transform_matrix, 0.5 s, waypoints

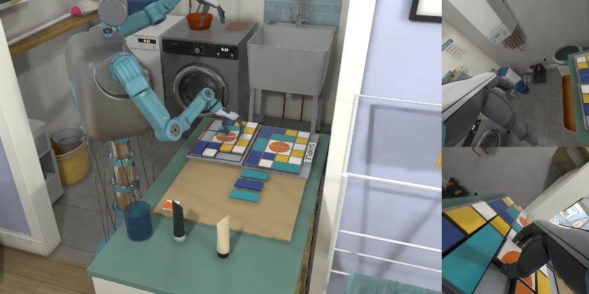R 498 -242 48, 10 -15 -98, 71 -69 18, 49, tips 15 15 124, 21 78 125, 4 78 125. L 538 62 497, 0 0 -100, -100 0 0, 96, tips 15 12 123, 21 -106 124, 4 -106 125. Base. Camera -360 -1849 1084, 38 77 -52, 89 -45 -1
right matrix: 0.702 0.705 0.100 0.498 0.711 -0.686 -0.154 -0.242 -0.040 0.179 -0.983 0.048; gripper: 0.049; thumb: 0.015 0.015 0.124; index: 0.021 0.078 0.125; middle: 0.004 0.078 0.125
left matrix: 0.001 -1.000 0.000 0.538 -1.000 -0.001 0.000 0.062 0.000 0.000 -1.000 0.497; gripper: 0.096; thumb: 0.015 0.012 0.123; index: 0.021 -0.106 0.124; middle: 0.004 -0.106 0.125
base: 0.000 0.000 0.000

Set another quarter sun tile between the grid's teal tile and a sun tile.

right matrix: 0.702 0.700 0.129 0.497 0.712 -0.691 -0.124 -0.240 0.002 0.179 -0.984 0.046; gripper: 0.034; thumb: 0.015 0.031 0.121; index: 0.021 0.066 0.124; middle: 0.004 0.073 0.124
left matrix: 0.000 -1.000 0.000 0.538 -1.000 0.000 0.000 0.062 0.000 0.000 -1.000 0.497
